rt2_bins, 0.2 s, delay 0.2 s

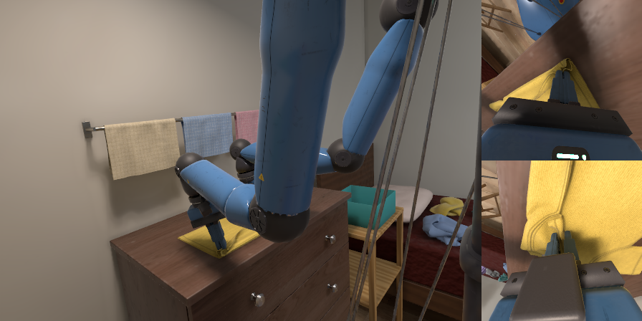R 485 -97 215, -15 -9 -98, 83 52 -18, 13. L 432 118 216, -17 -17 -97, 68 69 -24, 2. Base. Camera -107 534 558, 71 -68 -18, -70 -70 -10

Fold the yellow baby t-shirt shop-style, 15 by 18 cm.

0 130 130 129 128 128 128 194 129 130 129 128 128 127 193 128 128 128
